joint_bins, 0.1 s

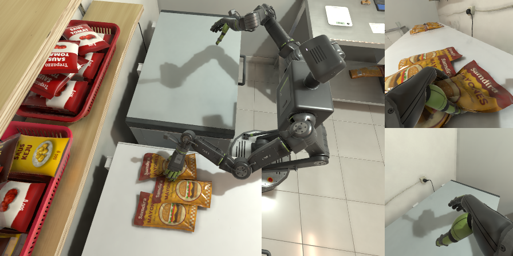R joints 108 55 -68 119 -118 115 -50, 482 -275 350, 59 22 -78, 35 -94 0, 88, tips 15 -5 125, 21 98 125, 4 98 125, -12 99 122, -28 99 105. L joints 55 30 -44 70 4 -94 115, 651 383 28, 45 8 -89, 1 -100 -8, 61, tips 16 -2 127, 21 -74 125, 5 -83 126, -12 -103 121, -29 -108 100. Torso joints 373. Camera 456 716 1177, 7 -46 -89, -99 -14 -1

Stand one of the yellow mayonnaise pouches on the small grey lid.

128 128 128 128 128 128 128 235 128 128 128 128 128 128 128 128 128 128 128 128 128 128 128 129 128 129 130 128 125 126 117 128 128 128 128 128 128 128 128 128 128 128 128 128 128 128 128
